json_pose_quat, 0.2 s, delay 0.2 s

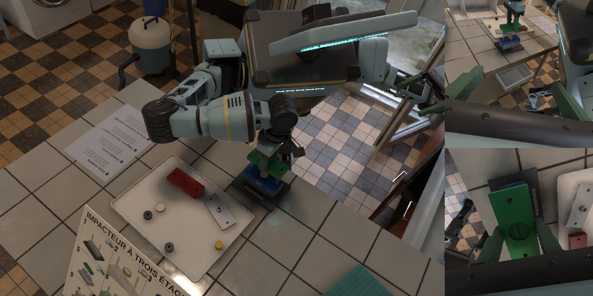R 392 -154 144, 0 0 -100, 66 -75 0, 50. L 316 283 286, 5 -89 -45, -100 -4 -3, 110. Base. Camera 949 -439 950, -60 15 -78, 16 98 6
{"right": {"position": [0.392, -0.154, 0.144], "rotation": [0.000, 0.935, 0.353, 0.002], "gripper": 0.050}, "left": {"position": [0.316, 0.283, 0.286], "rotation": [0.355, 0.606, -0.597, 0.388], "gripper": 0.110}, "base": [0.000, 0.000, 0.000]}

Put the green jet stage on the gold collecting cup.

{"right": {"position": [0.392, -0.155, 0.124], "rotation": [0.000, 0.935, 0.354, 0.002], "gripper": 0.038}}
